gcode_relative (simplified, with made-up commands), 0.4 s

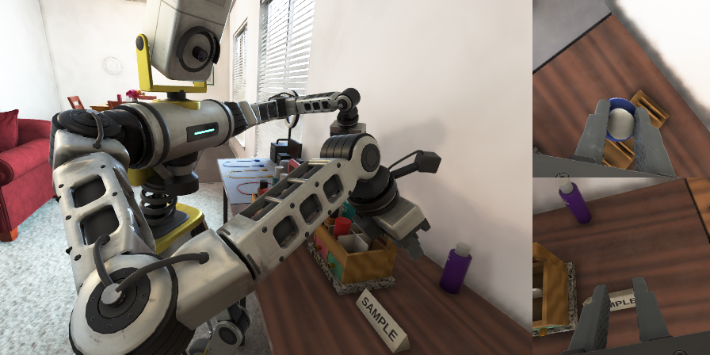R 548 -51 237, 52 42 -75, 62 -79 -1, 23. L 396 486 261, 10 40 -91, 97 -25 -1, 23. Base. Camera 459 -486 473, -34 88 -33, 92 38 5

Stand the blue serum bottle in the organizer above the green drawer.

T2 G91 G1 X11.1 Y-47.0 Z24.5 A-0.2 B-0.3 C-16.4 S17.0
